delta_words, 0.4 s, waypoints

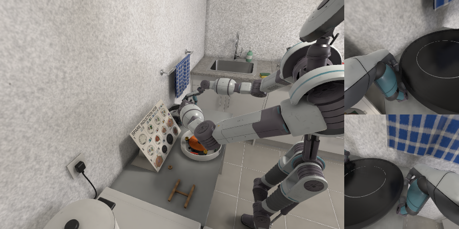R 120 916 1481, -18 92 -34, -90 -1 44, 25, tips 20 27 132, 24 92 135, 8 54 86. L -12 918 1227, 2 99 10, 89 2 -46, 26, tips 23 -26 133, 25 -91 135, 8 -54 93. Base. Camera 1702, -2 56 83, 100 4 0

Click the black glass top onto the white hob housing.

R right 3 up 27 near 12 tipaway 0 open 1t504500501i500499499m500500501 L right 11 up 29 near 2 cw 1 open 1t505500500i500501500m500500499 B500500500
